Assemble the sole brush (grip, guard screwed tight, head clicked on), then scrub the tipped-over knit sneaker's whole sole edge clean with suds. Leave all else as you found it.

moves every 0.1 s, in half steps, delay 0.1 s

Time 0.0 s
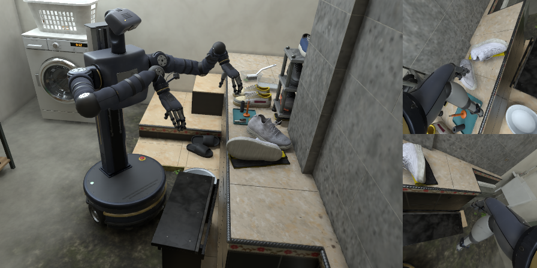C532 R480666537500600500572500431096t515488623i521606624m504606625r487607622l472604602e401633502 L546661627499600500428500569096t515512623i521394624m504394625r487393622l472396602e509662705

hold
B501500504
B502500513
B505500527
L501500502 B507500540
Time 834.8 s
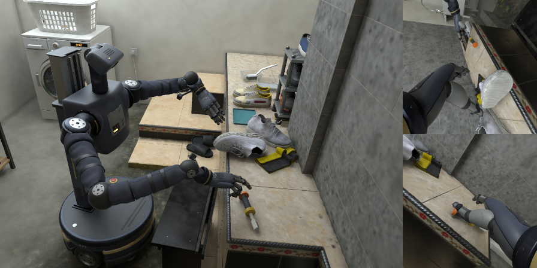C532 R540705470537593506592463515047t575573595i526631609m505639615r485588621l472561601e426686438 L528674571567573510487499599096t515512623i521394624m504393625r488393622l473399604e482672661

Rt491509494i501505495m500504495l498522487
Rt495503499r499508492l501507493
R500506498t497501501r499507493l501505495
R500516498496498499500
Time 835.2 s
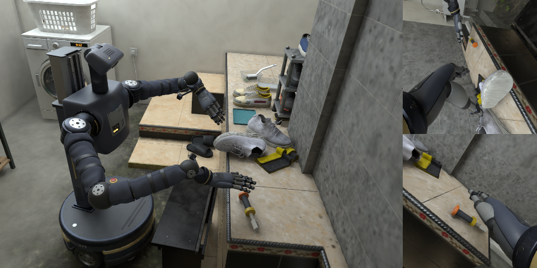C532 R540705470537593506592463515031t559602575i527643597m505653602r483640603l460619589e426686438 L528674571567573510487499599096t515512623i521394624m504393625r488393622l473399604e482672661

R503534496490496497500t499501499r500502498
R507552491483492496500t502500499
R509568489479492497500t501500499
R509574489477492497500t499500500
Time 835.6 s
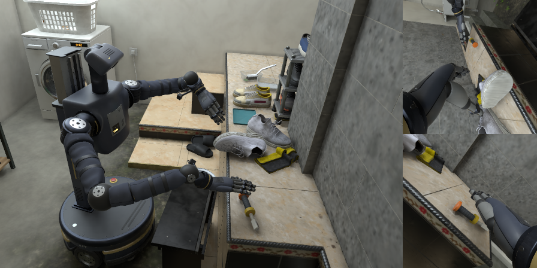C532 R541712468538592500590462521030t556604575i527644597m505653602r482645597l460622585e425689439 L528674571567573510487499599096t515512623i521394624m504393625r488393622l473399604e482672661

R507560493484492498500
R501538496492496499500
R500522498
R498516500
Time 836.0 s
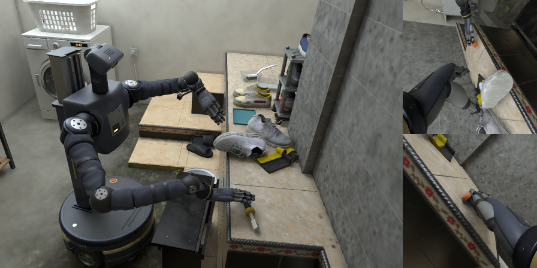C532 R542725466540591491589464529030t555604575i527644597m505653602r482645597l460622585e425693440 L529674571567573510487499599096t515512623i521394624m504393625r488393622l473399604e482672661

R504512501
R514510502
R525508505
R531504506
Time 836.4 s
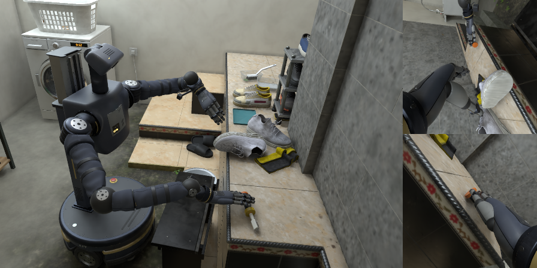C532 R544728466540591491589464529030t555604575i527644597m505653602r482645597l460622585e426694442 L528674571567573510487499599096t515512623i521394624m504393625r488393622l473399604e482672661

R533504506t499501500e529492518
R533504506
R533504506t500501500
R533504506i500501499
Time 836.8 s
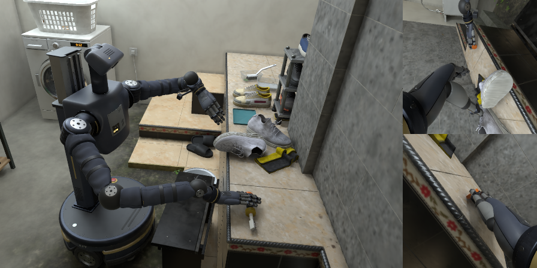C532 R551729468540591491589464529029t555604574i527644597m505653602r482645597l460622585e433693446 L528674571567573510487499599096t515512623i521394624m504393625r488393622l473399604e482672661

R533504506t501500500
R533504506t499500500i500501499
R527500505t500500501
R516494502t498500501i500499501
